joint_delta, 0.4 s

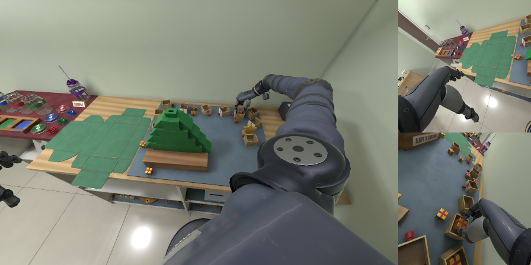R joints 67 80 -97 42 152 -64 -95, 419 -680 68, 0 0 -100, 82 58 0, 10, tips 16 30 124, 16 65 125, 7 45 63, -11 43 56, -22 42 51. L joints 112 56 -90 130 76 -86 74, 460 180 332, 0 0 -100, -100 0 0, 96, tips 15 12 123, 21 -106 124, 4 -106 125, -13 -107 122, -28 -104 102. Torso joints 751. Base. Head -42 50. Camera 108 -52 618, 48 -43 -77, -67 -74 0

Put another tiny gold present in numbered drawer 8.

R500500500500500500500517t497484500i499504500m500500500r500500500l500500500 B500500500
